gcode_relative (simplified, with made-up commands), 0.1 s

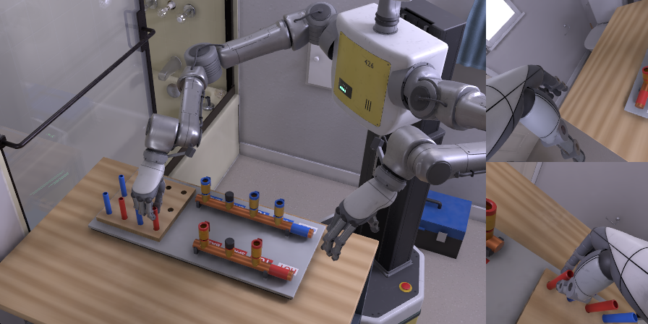R 787 -22 97, 0 0 -100, 82 58 0, 3, tips 16 35 134, 18 60 135, 7 47 76, -11 44 68. L 525 457 304, 0 0 -100, -100 0 0, 104, tips 9 10 133, 25 -112 135, 6 -113 135, -11 -113 131. Base. Camera 1162 1071 1230, -39 -66 -64, -86 52 0

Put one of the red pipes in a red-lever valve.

T1 G91 G1 X0.0 Y0.7 Z11.0 A0.0 B0.0 C0.0 S0.0
T1 M100 (middle) 0.0 0.1 -1.0
